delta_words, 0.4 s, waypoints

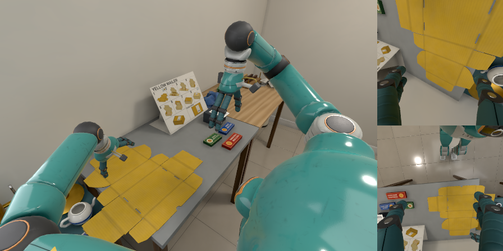R 130 306 537, 0 100 0, -64 0 -77, 126, tips 0 -75 146, 12 74 147, -12 74 147. L -263 506 551, 3 85 53, -49 47 -73, 126, tips 0 75 145, 12 -74 147, -12 -74 147. Base. Camera 679, 1 54 84, 100 -2 0

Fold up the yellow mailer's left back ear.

R down 1 tipaway 0 L left 43 down 20 near 79 tipnear 16 cw 9 tipright 1 B500500500
